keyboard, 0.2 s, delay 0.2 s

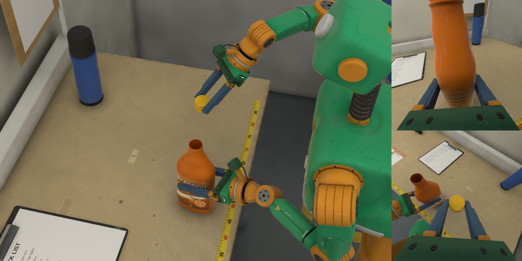R 18 1099 1044, -59 78 -21, -36 -2 93, 38. L -17 1249 921, -82 31 48, 50 0 87, 61. Camera 1354, 0 76 65, 100 0 0

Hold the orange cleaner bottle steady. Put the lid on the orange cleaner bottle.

R> d7 r8 s35 q4 x38 L> x10
